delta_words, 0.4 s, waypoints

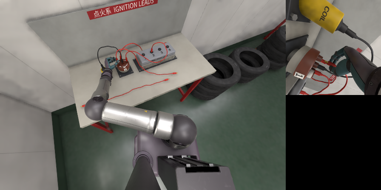R -217 685 642, 64 13 76, -76 -3 65, 11, tips 14 33 124, 23 59 125, 6 60 124, -10 42 56, -22 41 51. Base. Camera 837, 0 90 43, 100 0 0

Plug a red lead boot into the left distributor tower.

R down 2 away 2 tipaway 0 close 11t502515494i499491497m500493497r500500500l500500500 B500500500
